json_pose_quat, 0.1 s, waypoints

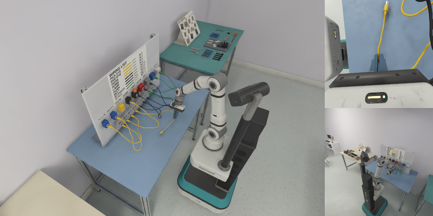R 404 -17 50, -1 38 -92, 100 0 0, 3. Base. Camera -20 948 1254, 34 -60 -72, -87 -49 0
{"arm": {"position": [0.404, -0.017, 0.050], "rotation": [0.140, -0.692, -0.695, -0.136], "gripper": 0.003}, "base": [0.000, 0.000, 0.000]}

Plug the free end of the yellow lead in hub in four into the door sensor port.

{"arm": {"position": [0.400, -0.036, 0.019], "rotation": [0.138, -0.693, -0.695, -0.134], "gripper": 0.000}, "base": [0.000, 0.000, -0.001]}
